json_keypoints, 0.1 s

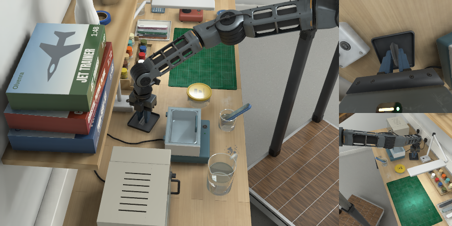R 850 -439 19, 0 -1 -100, -42 91 0, 19. Camera 1565 523 1245, -47 -53 -71, -75 66 1
{"arm": {"points": [851.0, -438.0, 139.2, 858.7, -456.7, 19.3, 842.2, -420.9, 19.1]}}

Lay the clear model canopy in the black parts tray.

{"arm": {"points": [850.9, -438.0, 139.2, 863.0, -466.1, 19.3, 837.8, -411.3, 19.0]}}
